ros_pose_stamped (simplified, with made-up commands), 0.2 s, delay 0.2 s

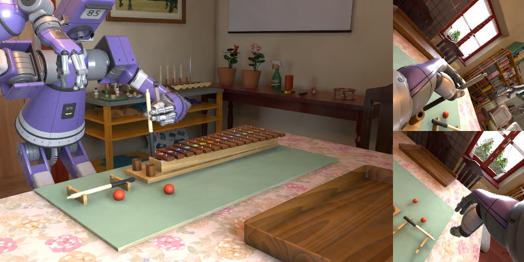R 562 -232 333, 0 0 -100, 99 15 0, 43, tips 15 18 125, 24 76 126, 6 77 126, -10 41 66. L 547 24 219, 25 -97 -4, -97 -25 0, 7, tips 15 -34 124, 24 -55 126, 6 -57 125, -10 -43 56. Base. Camera 1508 -682 448, -71 66 -23, 68 73 0
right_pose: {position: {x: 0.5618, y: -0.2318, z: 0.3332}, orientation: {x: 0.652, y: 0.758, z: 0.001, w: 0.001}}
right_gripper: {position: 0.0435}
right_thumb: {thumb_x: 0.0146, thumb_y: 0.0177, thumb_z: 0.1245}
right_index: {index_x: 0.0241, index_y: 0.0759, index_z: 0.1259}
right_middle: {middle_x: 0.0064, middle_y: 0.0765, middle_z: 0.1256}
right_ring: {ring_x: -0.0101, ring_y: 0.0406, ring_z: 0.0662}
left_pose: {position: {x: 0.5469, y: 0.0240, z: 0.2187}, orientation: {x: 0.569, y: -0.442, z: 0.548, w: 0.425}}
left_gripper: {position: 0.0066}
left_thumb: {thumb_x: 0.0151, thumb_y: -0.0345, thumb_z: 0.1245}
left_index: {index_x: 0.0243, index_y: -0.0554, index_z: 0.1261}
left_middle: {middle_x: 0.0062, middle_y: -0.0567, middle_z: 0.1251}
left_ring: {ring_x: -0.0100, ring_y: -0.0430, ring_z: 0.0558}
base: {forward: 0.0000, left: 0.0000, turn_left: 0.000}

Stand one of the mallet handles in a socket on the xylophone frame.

right_pose: {position: {x: 0.5619, y: -0.2319, z: 0.3332}, orientation: {x: 0.652, y: 0.758, z: 0.000, w: 0.001}}
right_gripper: {position: 0.0436}
right_thumb: {thumb_x: 0.0148, thumb_y: 0.0176, thumb_z: 0.1245}
right_index: {index_x: 0.0240, index_y: 0.0759, index_z: 0.1258}
right_middle: {middle_x: 0.0063, middle_y: 0.0766, middle_z: 0.1255}
right_ring: {ring_x: -0.0101, ring_y: 0.0406, ring_z: 0.0658}
left_pose: {position: {x: 0.5469, y: 0.0255, z: 0.2088}, orientation: {x: 0.562, y: -0.432, z: 0.560, w: 0.429}}
left_gripper: {position: 0.0000}
left_thumb: {thumb_x: 0.0181, thumb_y: -0.0495, thumb_z: 0.1195}
left_index: {index_x: 0.0213, index_y: -0.0454, index_z: 0.1221}
left_middle: {middle_x: 0.0054, middle_y: -0.0503, middle_z: 0.1224}
left_ring: {ring_x: -0.0099, ring_y: -0.0430, ring_z: 0.0557}
